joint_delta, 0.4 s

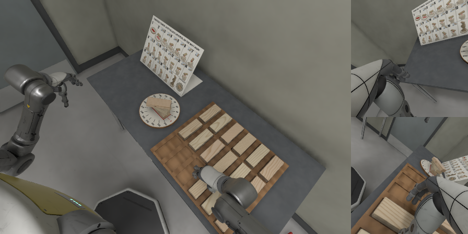R joints 11 85 -64 129 50 -19 -6, 364 -336 786, 0 0 -100, 46 89 0, 63, tips 12 11 134, 26 90 135, 7 91 135, -11 44 71. L joints 6 23 -6 140 8 -109 33, 476 335 949, -1 0 -100, -97 -26 1, 104, tips 9 10 133, 25 -112 135, 6 -113 135, -11 -113 131. Torso joints 768. Base. Camera 175 -276 1587, 48 19 -86, 37 -93 1

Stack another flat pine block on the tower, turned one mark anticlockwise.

R504504493501509504492501t500500499i500500500r500500500 B500500500
